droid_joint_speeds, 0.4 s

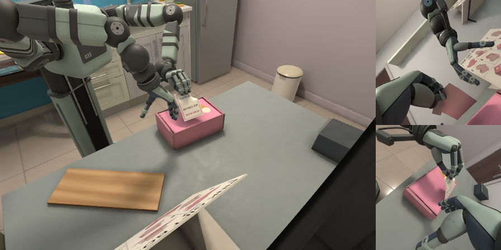R joints 129 33 49 93 50 -25 -75, 525 -187 966, -18 -25 -95, 64 71 -31, 81, tips 12 -10 103, 18 89 104, 3 89 106, -11 90 102. L joints 98 16 40 105 -61 45 -103, 559 -69 985, 69 -52 -50, -39 31 -87, 0, tips 13 -36 103, 18 -44 105, 3 -46 105, -10 -44 102. Torso joints 690. Base. Camera 833 -638 1379, -31 69 -65, 92 39 -3

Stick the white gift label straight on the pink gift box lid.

[0.00, 0.00, 0.00, 0.00, 0.00, 0.00, 0.00, 0.00, 0.000, 0.000, 0.000, 0.000, 0.000, 0.000, 0.000, 0.000, 0.000, 0.000, 0.000, 0.000, 0.00, 0.00, 0.00, 0.00, 0.00, 0.00, 0.00, 1.00, 0.000, -0.003, -0.001, 0.000, 0.000, 0.000, 0.000, 0.000, 0.000, 0.000, 0.000, 0.000, 0.000, 0.000, 0.000, 0.000]
